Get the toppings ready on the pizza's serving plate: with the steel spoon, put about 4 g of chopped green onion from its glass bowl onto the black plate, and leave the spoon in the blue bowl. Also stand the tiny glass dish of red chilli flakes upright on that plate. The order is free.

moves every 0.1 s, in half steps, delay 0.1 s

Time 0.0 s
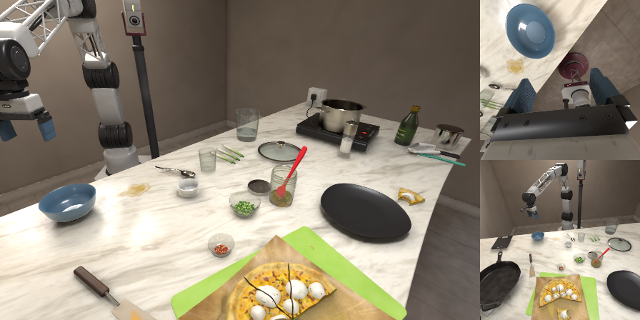C529 R360572402500600500400500495094e329483550

hold
R509504506500496500500
R521510516498490500492
R541520533496480499500
R562532552496470499492
R579540565496462499500
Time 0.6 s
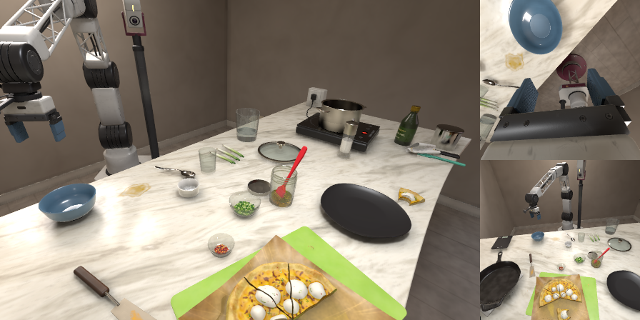C529 R366575407500600498401500484080e329483553

R587544573494458499493
R591546575493454497500
R593546574493454495493
R593548574495454495500
R593546576495456495493
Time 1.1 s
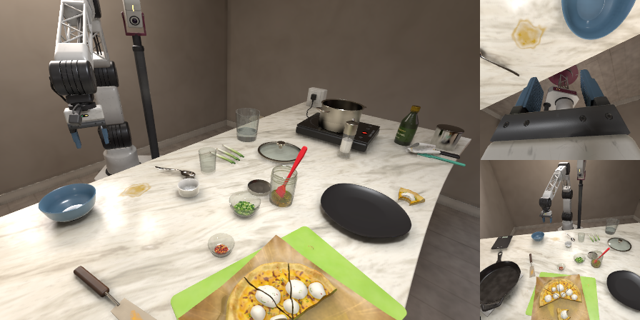C529 R390587426504600493415500447065e330482563

R593546576495456495500
R593546576495454495493
R593548576497454494500
R595548576497456492496
R588552569497460492500
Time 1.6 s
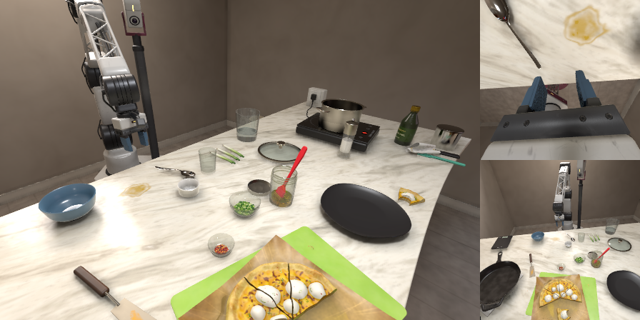C529 R414600446511599492443500418047e330483567

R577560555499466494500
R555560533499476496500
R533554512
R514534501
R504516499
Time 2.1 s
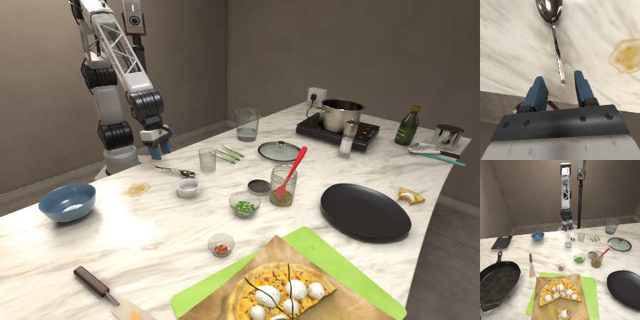C529 R429614456516599493462500407047e335484564

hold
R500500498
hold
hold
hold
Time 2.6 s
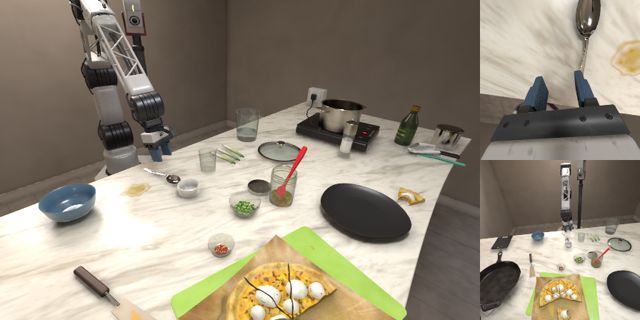C529 R429615456516598493462500408047e336485562

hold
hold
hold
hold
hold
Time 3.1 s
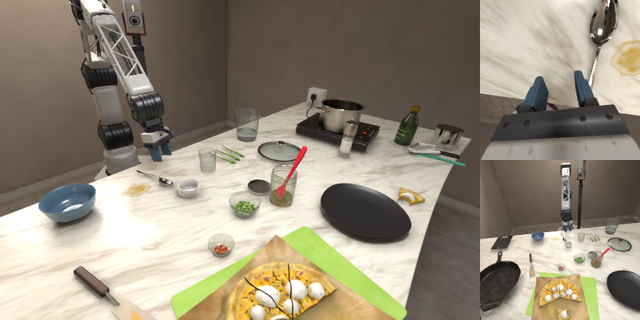C529 R429615456516598493462500408047e336485562

R486498490494504503500
R469498477487508506500
R448496463479514510500
R437494455474518513500
R444492460476518513500
R458494469481514510500
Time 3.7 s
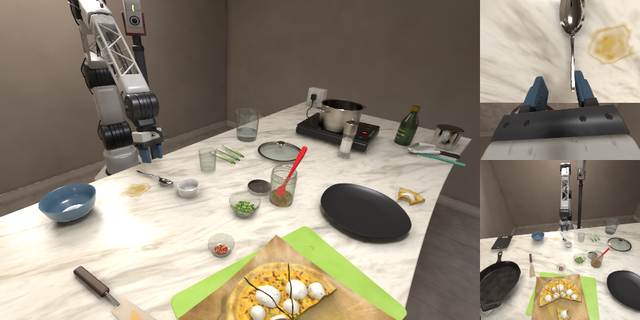C529 R420614449508597479454485412047e334484565

R477498484
R493500495496502503500
R500500500
hold
hold
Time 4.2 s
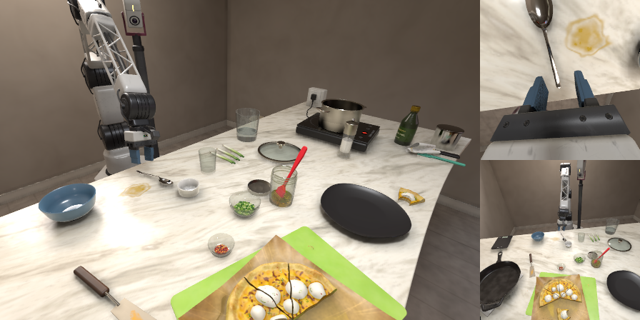C529 R414613445503596471450476417047e332484566

R509510494500500500489
R516522489500500500476
R522532488500502500500
R524534487500502500473
R517534491
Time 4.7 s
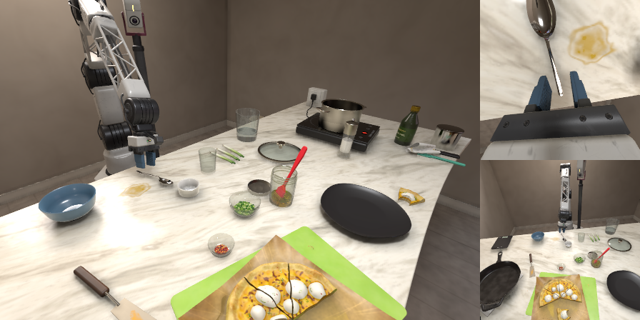C529 R418618442502596471449476417027e336485562

R507532495
R502528498
R500524500
R500514500
hold
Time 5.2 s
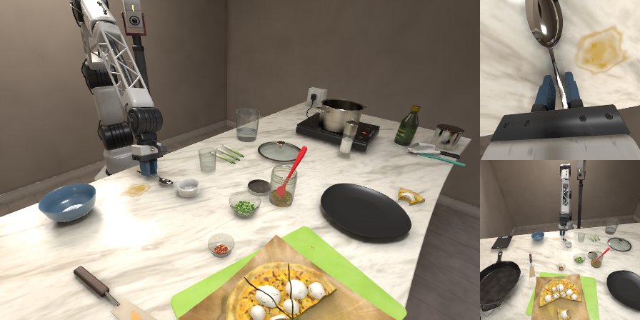C529 R419626441502596471449476417020e340487557

hold
hold
R500500500500500500480
hold
hold
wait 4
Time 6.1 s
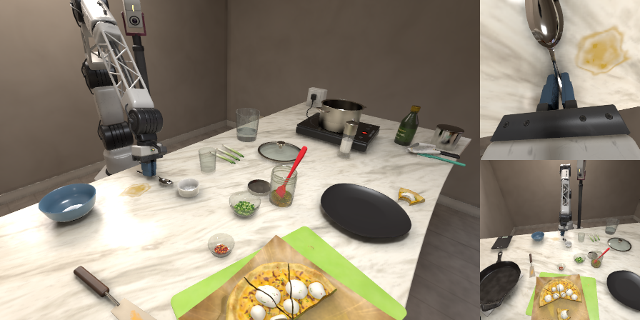C529 R419626441502596471449476417009e340487556

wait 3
R500480500
R502456500502502500500
R514424497510508500500
R528406495523514502500
R547406489539524501500
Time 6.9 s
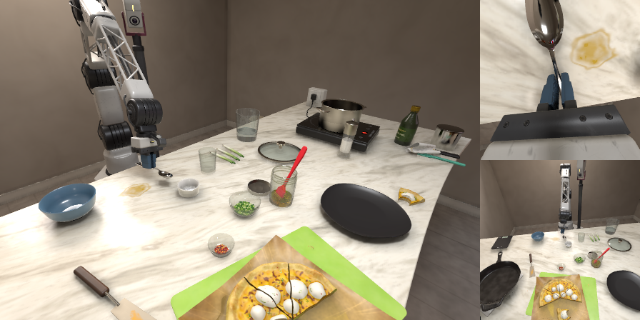C529 R421615441501597475446480418009e338486559

R560422485551534499500
R570440481557540498500
R571454479556542494500
R573466476555542490500
R573472474553544488500
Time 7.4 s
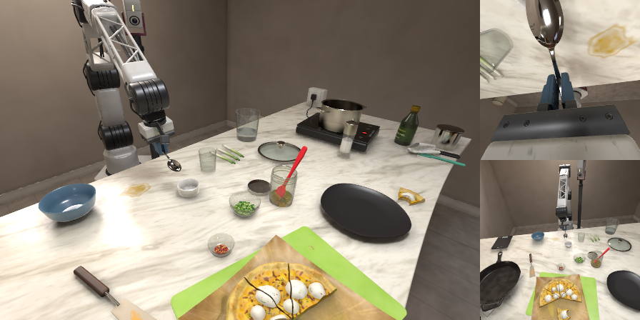C529 R437597437503598520422515439009e348487545

R572478472550548487500
R572478470548550485500
R571480469548550483500
R571482465545552481500
R570482463543554480500
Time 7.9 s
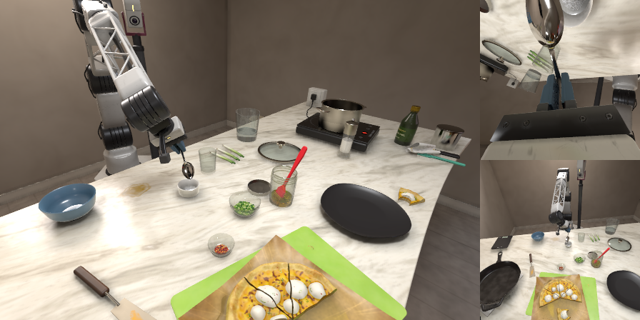C529 R456591430530579553410542489009e359494526

R568482461539554481500
R559484465534548484500
R544488472526538487500
R525492483513522492500
hold
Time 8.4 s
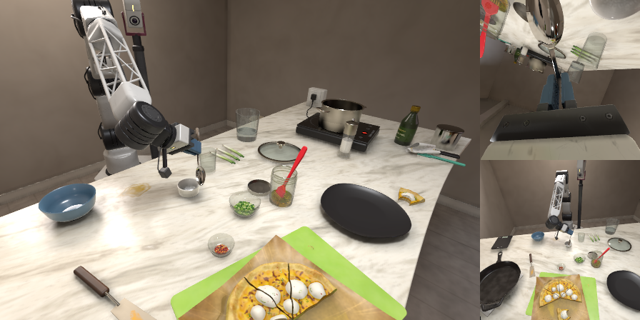C529 R471587421562557554421550537009e362498516

hold
R500502500502502500500
hold
R500500500500500500500
R512500498
